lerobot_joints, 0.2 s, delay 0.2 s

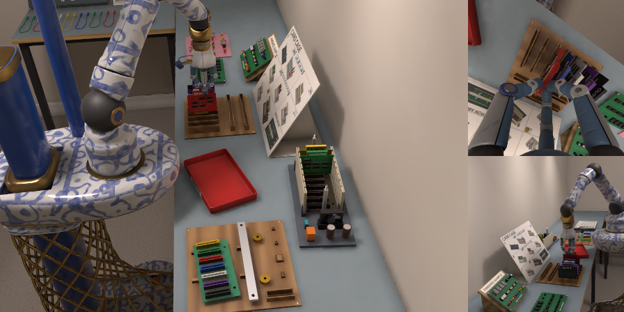R joints -50 37 11 97 -10 51 -25, 320 397 134, -1 -7 -100, -1 100 -7, 5, tips 0 -14 146, 6 6 144, -7 5 145. Torso joints 576. Base. Camera 320 -1063 1003, 5 78 -63, 100 -9 -3
{"j1.pos": -49.6, "j2.pos": 36.8, "j3.pos": 10.8, "j4.pos": 96.9, "j5.pos": -10.2, "j6.pos": 50.8, "j7.pos": -25.1, "grip.pos": 3, "thumb_x.pos": 0.0, "thumb_y.pos": -13.9, "thumb_z.pos": 146.3, "index_x.pos": 6.5, "index_y.pos": 5.5, "index_z.pos": 144.3, "middle_x.pos": -6.5, "middle_y.pos": 5.5, "middle_z.pos": 144.6, "t1.pos": 575.7, "forward.pos": 0.0, "left.pos": 0.0, "turn_left.pos": 0.0}

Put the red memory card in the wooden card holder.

{"j1.pos": -49.8, "j2.pos": 38.2, "j3.pos": 10.7, "j4.pos": 95.9, "j5.pos": -10.4, "j6.pos": 51.5, "j7.pos": -25.0, "grip.pos": 0, "thumb_x.pos": 0.0, "thumb_y.pos": -4.2, "thumb_z.pos": 141.6, "index_x.pos": -0.1, "index_y.pos": -0.3, "index_z.pos": 140.1, "middle_x.pos": 0.5, "middle_y.pos": -0.5, "middle_z.pos": 139.8, "t1.pos": 575.7, "forward.pos": 0.0, "left.pos": 0.0, "turn_left.pos": 0.0}
